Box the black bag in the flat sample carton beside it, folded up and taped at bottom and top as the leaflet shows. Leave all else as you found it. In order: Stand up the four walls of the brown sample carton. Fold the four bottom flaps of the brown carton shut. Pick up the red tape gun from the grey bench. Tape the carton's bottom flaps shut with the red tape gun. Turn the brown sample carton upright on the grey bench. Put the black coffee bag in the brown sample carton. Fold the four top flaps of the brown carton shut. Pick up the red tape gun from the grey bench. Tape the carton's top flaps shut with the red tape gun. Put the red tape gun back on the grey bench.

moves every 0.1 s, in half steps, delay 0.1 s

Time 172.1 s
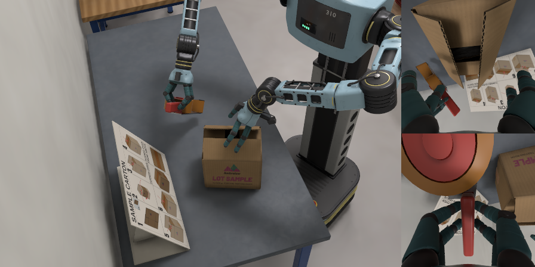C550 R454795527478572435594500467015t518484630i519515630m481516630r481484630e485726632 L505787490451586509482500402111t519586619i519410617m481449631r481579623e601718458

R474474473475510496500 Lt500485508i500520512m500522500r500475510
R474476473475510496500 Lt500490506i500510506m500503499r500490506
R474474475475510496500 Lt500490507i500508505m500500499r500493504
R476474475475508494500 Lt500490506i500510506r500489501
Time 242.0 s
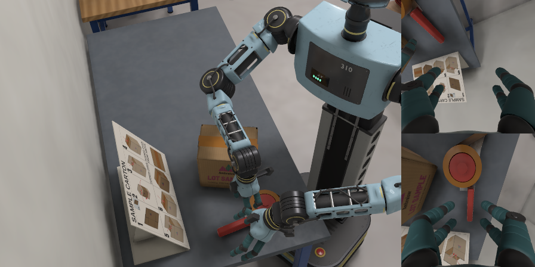C550 R511812435500600500540500408045t518469631i519530631m481530631r481470631e494755510 L505786391442581508486500401095t518556631i519445631m481445631r481556631e612725391

done
